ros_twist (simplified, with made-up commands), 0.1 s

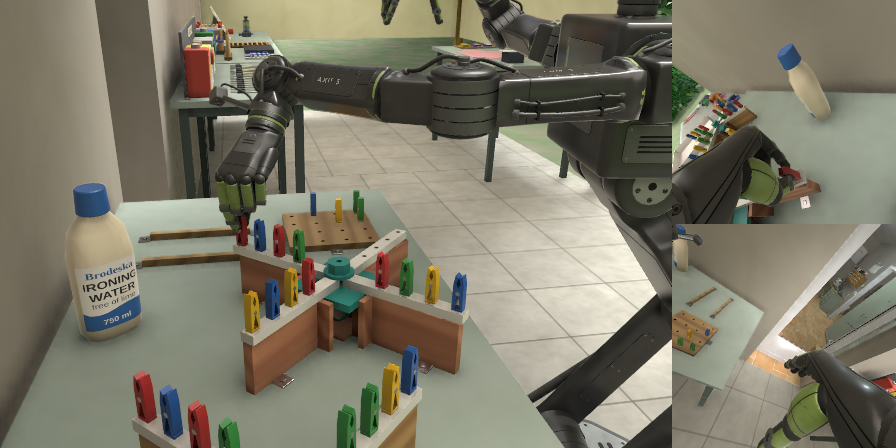R 353 -383 383, 0 0 -100, 100 0 0, 96, tips 15 -12 123, 21 106 124, 4 106 125, -13 107 122, -28 104 102. L 664 217 125, 1 1 -100, -38 -92 -1, 0, tips 16 -36 123, 16 -57 124, 7 -45 63, -10 -43 56, -22 -42 51. Base. Camera 507 1062 464, 1 -93 -38, -100 -1 0

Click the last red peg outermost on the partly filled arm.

right_twist: {linear: {x: 0.000, y: 0.000, z: 0.000}, angular: {x: 0.00, y: 0.00, z: 0.00}}
right_gripper: {position: 0.096}
right_thumb: {thumb_x: 0.000, thumb_y: 0.000, thumb_z: 0.000}
right_index: {index_x: 0.000, index_y: 0.000, index_z: 0.000}
right_middle: {middle_x: 0.000, middle_y: 0.000, middle_z: 0.000}
right_ring: {ring_x: 0.000, ring_y: 0.000, ring_z: 0.000}
right_little: {little_x: 0.000, little_y: 0.000, little_z: 0.000}
left_twist: {linear: {x: -0.011, y: -0.016, z: -0.003}, angular: {x: -0.04, y: 0.04, z: -0.14}}
left_gripper: {position: 0.000}
left_thumb: {thumb_x: 0.000, thumb_y: 0.000, thumb_z: 0.000}
left_index: {index_x: 0.000, index_y: 0.000, index_z: 0.000}
left_middle: {middle_x: 0.000, middle_y: 0.000, middle_z: 0.000}
left_ring: {ring_x: 0.000, ring_y: 0.000, ring_z: 0.000}
left_little: {little_x: 0.000, little_y: 0.000, little_z: 0.000}
cmd_vel: {linear: {x: 0.000, y: 0.000}, angular: {z: 0.00}}
